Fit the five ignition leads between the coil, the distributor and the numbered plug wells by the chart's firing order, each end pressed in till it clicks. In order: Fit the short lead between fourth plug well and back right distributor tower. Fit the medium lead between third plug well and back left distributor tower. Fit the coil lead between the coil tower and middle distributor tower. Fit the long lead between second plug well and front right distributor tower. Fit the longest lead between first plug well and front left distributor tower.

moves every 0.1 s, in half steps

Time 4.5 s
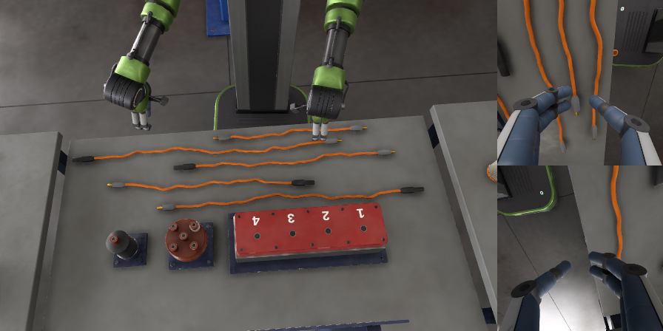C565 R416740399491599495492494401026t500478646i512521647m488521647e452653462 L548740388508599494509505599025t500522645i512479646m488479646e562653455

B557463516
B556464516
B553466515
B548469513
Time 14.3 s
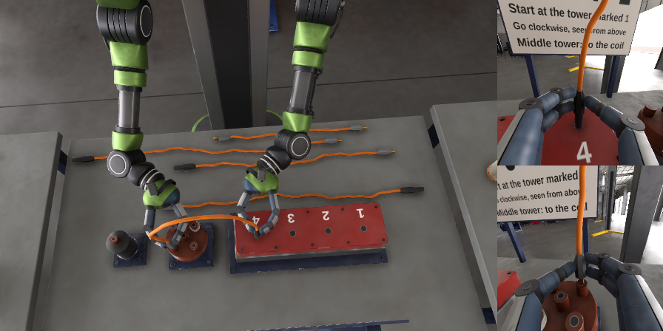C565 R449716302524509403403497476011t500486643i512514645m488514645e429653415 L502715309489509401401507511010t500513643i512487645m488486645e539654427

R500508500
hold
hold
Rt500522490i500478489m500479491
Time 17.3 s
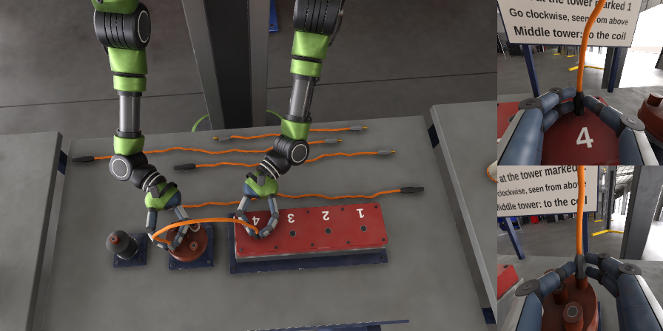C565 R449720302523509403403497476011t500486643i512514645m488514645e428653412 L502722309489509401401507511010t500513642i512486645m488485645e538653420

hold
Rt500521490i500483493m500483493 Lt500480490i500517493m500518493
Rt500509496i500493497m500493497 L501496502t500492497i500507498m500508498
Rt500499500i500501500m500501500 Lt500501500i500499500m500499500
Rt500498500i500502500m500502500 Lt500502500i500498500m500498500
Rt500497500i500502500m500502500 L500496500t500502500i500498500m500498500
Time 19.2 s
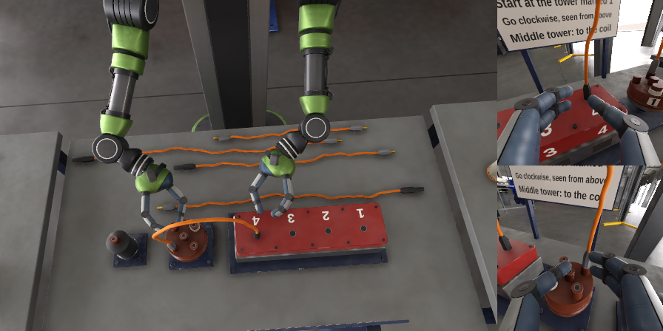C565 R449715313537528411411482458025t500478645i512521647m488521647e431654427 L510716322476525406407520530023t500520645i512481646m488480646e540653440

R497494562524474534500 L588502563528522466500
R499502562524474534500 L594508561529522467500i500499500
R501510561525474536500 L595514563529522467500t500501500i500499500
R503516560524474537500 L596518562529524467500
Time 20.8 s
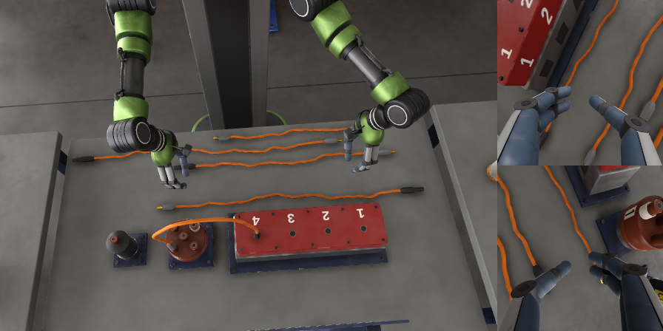C565 R451733350524591466477472407025t500478645i512521647m488521647e430653435 L571732360482590461461530587026t500522645i512479646m488480646e537654433

R505534556523474535500 L592526555532526468500
R505536556523472535500 L591528553530526469500
R505534556524474534500 L589530554530526469500
R504534554524474534500 L586534552530526469500
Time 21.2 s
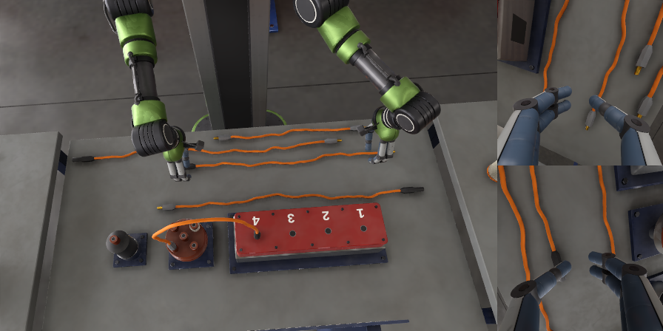C565 R451738358511597479493480402025t500478645i512521647m488521647e428653433 L585736368492597477475521595026t500522645i512479646m488480646e541654429

R504532554523474533500 L582536550530526469500
R502530548519478530500 L569536544528522473500
R503524541516482525500 L555534534522520479500
R501516528511488517500 L534526523515514486500
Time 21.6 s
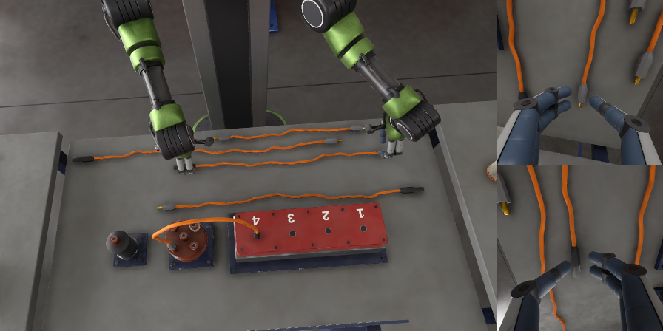C565 R451743366495600492510492401025t500478645i512521647m488521647e428653429 L598742377506600493491508599026t500522645i512479646m488480646e544653425

L518514513
hold
R499500503501498502500
hold
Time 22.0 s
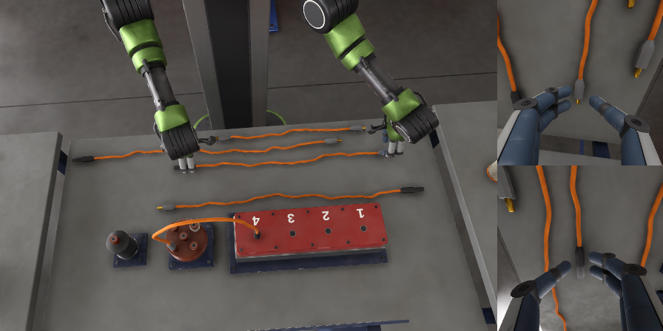C565 R451744368492599493512494401025t500478645i512521647m488521647e428654428 L600744378509600495493506600026t500522645i512479646m488480646e545653424

hold
hold
R498510501500506500500 L499508498
R498518501500510500500 L496518498502498499500
R498528501502512499500 L496528498
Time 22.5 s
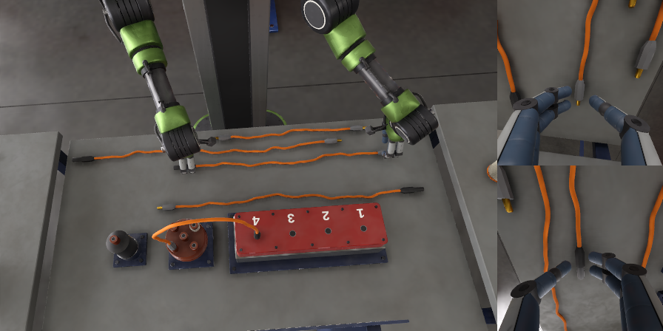C565 R451745368492599494510495401025t500478645i512521647m488521647e428654427 L599745378509600495493505600026t500522645i512479646m488480646e545653423

R500530500502512499500 L496532498
R500532500 L498534497
R499530503 L497532499
R499522503 L498522501
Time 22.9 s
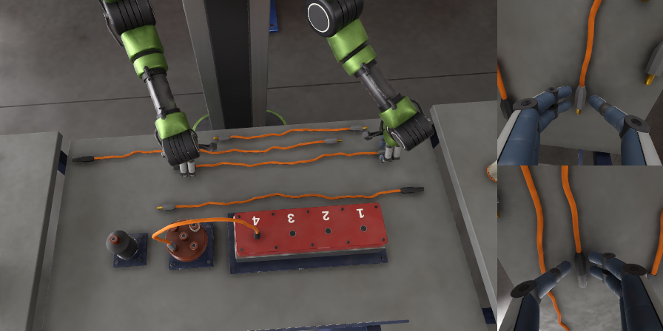C565 R451750367492600495505495400025t500478645i512521647m488521647e429654424 L599750377509600496493504600026t500522645i512479646m488480646e547653420

hold
hold
hold
Rt500499501 Lt500501501
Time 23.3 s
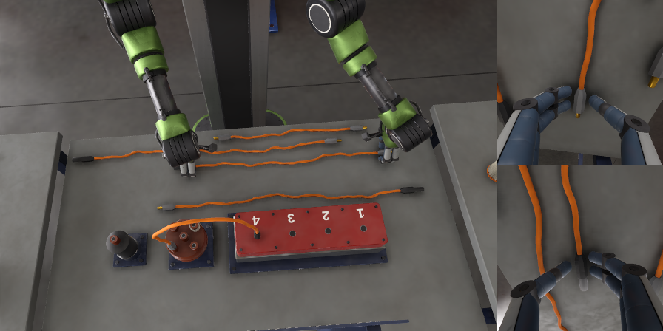C565 R451751368492600495505496400025t500479645i512521647m488521647e430654423 L599752377509600496493505600025t500521645i512479646m488480646e548653420

hold
Rt500507501i500495500m500495500 Lt500493500i500508500m500507500
R498504501497500499500t500510501 L498504501t500498500i500502500m500501500
Rt500505500i500495500m500494500 Lt500488496i500509497m500509498
Rt500506500i500495500m500494500 L500504500t500478490i500517493m500517494
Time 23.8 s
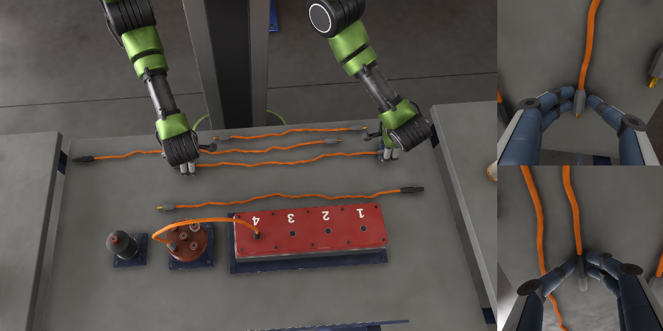C565 R451751368492600495505496400015t500484646i512517647m488517647e430654423 L599752377509600496493504600016t500517644i512484646m488483646e548653420

Rt500501500i500494500m500499500 Lt500472485i500522490m500522490
R499504498t500506498i500496498m500495498 L500500500499500498500t500476487
Rt500518492i500488495m500487495 Li500521491m500521491
Rt500527486i500482491m500480491
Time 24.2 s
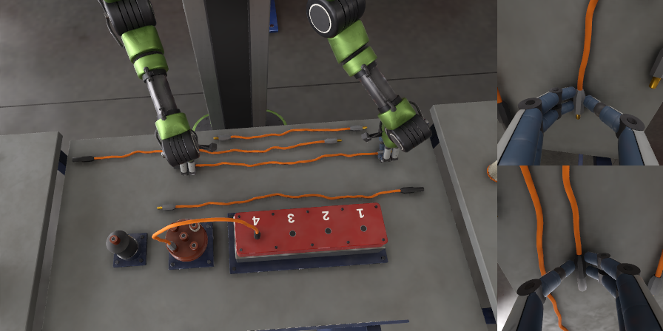C565 R451751368492600495505495400012t500485645i512514647m488515647e430654424 L599752377509599496493505600011t500513643i512486645m488485645e548653420

Rt500527485i500480490m500479490 Lt500477488
Rt500527485i500478490m500477490
R500498500t500527485i500478489m500477489 L501496502
R504482502496506493500 L504480502495494503500
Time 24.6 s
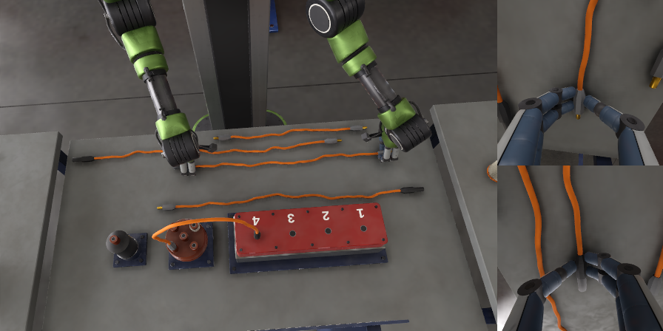C565 R451751367492600494505495400010t500487644i512514646m488515646e430654424 L599752377510599496493505600011t500513643i512486645m488485646e548653420

R510462501493512485500 L508460502489488505500
R515438502488520474500 L511436502482482509500
R521422503485524469500 L514418503478478510500
R523414499482526464500 L514410500476476511500
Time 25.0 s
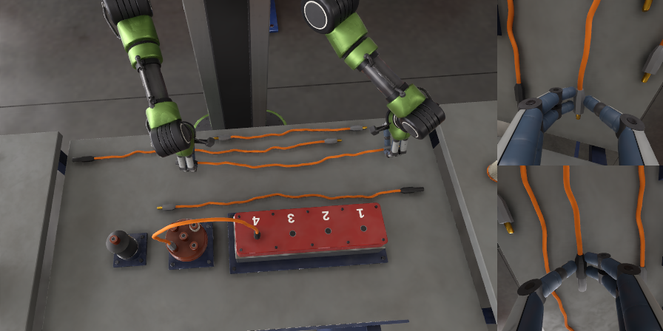C565 R454744367502599490495490401010t500487644i512514646m488515646e427653431 L601744377506599489484512598011t500513643i512486645m488485646e545653424

R525412491482528464500 L517408496474474512500
R526414481482528461500 L518412491475474513500
R528418473482528461500 L516416485475474513500
R534424464481528462500 L513422480474476512500
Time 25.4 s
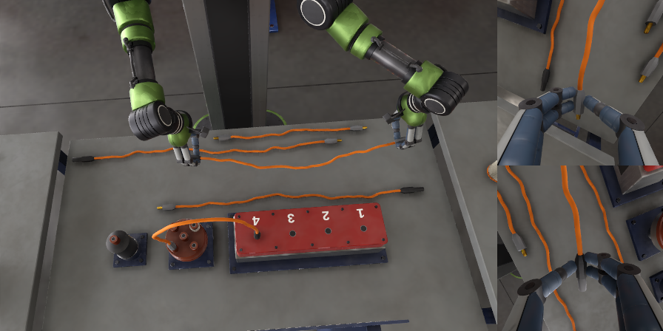C565 R459728364522595477475483405010t500487644i512514646m488515646e426652441 L604728375502597474467525591011t500513643i512486645m488485646e543654427

R540432458481528462500 L507430474473476513500
R549440450481528462500 L499440469473476513500
R557448445481528462500 L491450463473476513500
R567456438481528462500 L483458459474476514500t500478489i500521490m500522490
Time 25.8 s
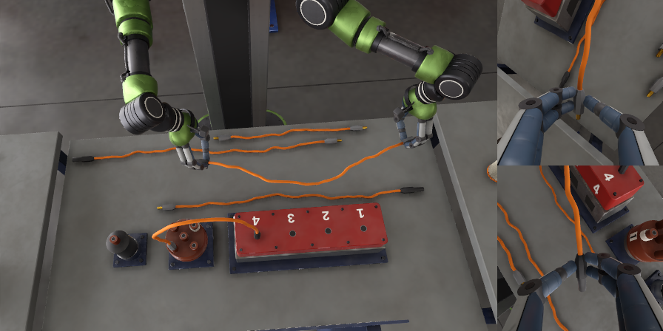C565 R468719355535586463457480412010t500487644i512514646m488515646e426651444 L604718369501592460454536581011t500513643i512486646m488485646e542654428

R577462434480528461500 L474462455474476514500
R585466432480526461500 L467462452475476516500
R592468432479524459500 L460462452475476516500
R596470431479522459500 L455458453476478518500
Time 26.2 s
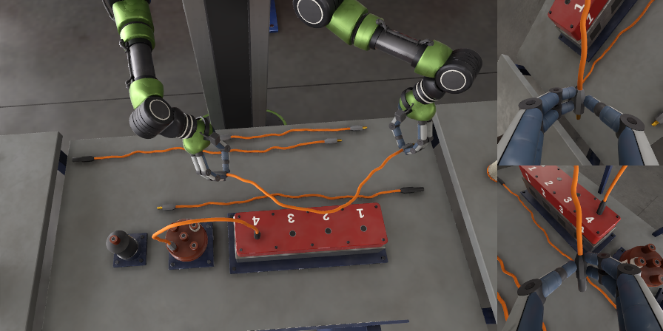C565 R482713344546573449440482422010t500487644i512514646m488515646e426652441 L599712361499585448440541569011t500513643i512486645m488485646e541654429

R600472434477522460500 L452458455476478518500
R602476437474522460500 L453456456479480518500
R603480442472522461500 L454458458480480520500
R602482444471520462500 L455460460481480522500
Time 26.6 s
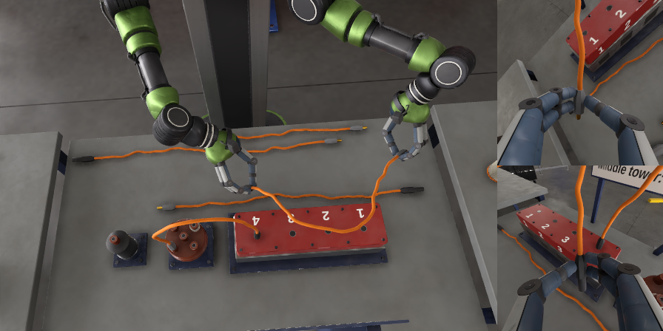C565 R499709333553554434428487432010t500487644i512514646m488515646e425653436 L591706353498579438429542556011t500513643i512486645m488485646e538654431

R600484448469520463500 L455464460482480524500
R596486446468518466500 L456466461482478524500
R589486443468518466500 L455470463482478524500
R579486438468518468500 L455472463483478522500
